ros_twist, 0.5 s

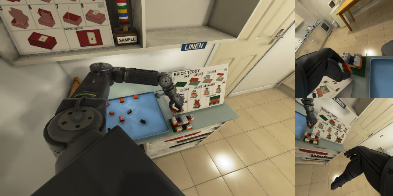R 351 -241 366, 0 0 -100, 92 39 0, 81, tips 13 -10 103, 18 89 104, 3 90 105, -11 90 102, -24 88 86. L 462 163 127, 0 0 -100, -18 98 0, 15, tips 12 -21 104, 12 -58 105, 6 -38 53, -8 -35 47, -18 -35 43. Base. Head 43 49. Camera 110 53 612, 48 45 -75, 68 -73 0

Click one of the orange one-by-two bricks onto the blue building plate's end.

right_twist: {linear: {x: 0.000, y: -0.001, z: 0.000}, angular: {x: 0.00, y: 0.00, z: 0.00}}
right_gripper: {position: 0.081}
right_thumb: {thumb_x: 0.000, thumb_y: 0.000, thumb_z: 0.000}
right_index: {index_x: 0.000, index_y: 0.000, index_z: 0.000}
right_middle: {middle_x: 0.000, middle_y: 0.000, middle_z: 0.000}
right_ring: {ring_x: 0.000, ring_y: 0.000, ring_z: 0.000}
right_little: {little_x: 0.000, little_y: 0.000, little_z: 0.000}
left_twist: {linear: {x: 0.047, y: -0.093, z: 0.006}, angular: {x: 0.00, y: 0.01, z: -0.96}}
left_gripper: {position: 0.000}
left_thumb: {thumb_x: 0.000, thumb_y: 0.000, thumb_z: 0.000}
left_index: {index_x: 0.000, index_y: 0.000, index_z: 0.000}
left_middle: {middle_x: 0.000, middle_y: 0.000, middle_z: 0.000}
left_ring: {ring_x: 0.000, ring_y: 0.000, ring_z: 0.000}
left_little: {little_x: 0.000, little_y: -0.002, little_z: -0.002}
cmd_vel: {linear: {x: 0.000, y: 0.000}, angular: {z: 0.000}}
head: {pan: 0.00, tilt: 0.00}
